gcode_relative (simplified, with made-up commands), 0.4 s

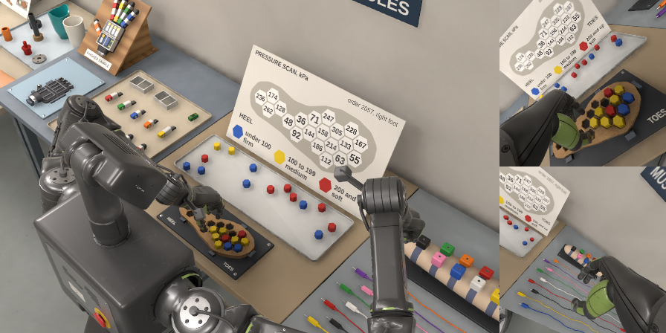R 424 -332 359, -18 3 -98, 98 -2 -18, 38, tips 15 21 124, 24 73 125, 6 73 125, -10 40 66, -21 39 59. L 378 172 56, -1 0 -100, -100 5 1, 21, tips 15 -23 125, 15 -74 126, 6 -44 74, -10 -40 66, -22 -39 59. Base. Camera -285 -708 1373, 48 51 -71, 70 -71 -4

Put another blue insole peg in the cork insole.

T1 G91 G1 X0.0 Y0.2 Z0.1 A0.0 B0.0 C0.0 S37.6
T2 G91 G1 X78.7 Y21.7 Z0.1 A0.1 B0.3 C-5.5 S19.0
